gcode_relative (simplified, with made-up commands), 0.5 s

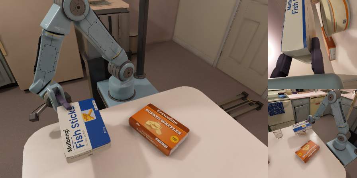R 350 -310 81, 93 35 -8, -8 -1 -100, 35. Camera 802 -299 519, -70 36 -62, 44 90 3

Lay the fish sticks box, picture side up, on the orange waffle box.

G91 G1 X67.3 Y22.9 Z66.4 A0.0 B0.7 C-11.2 S30.4
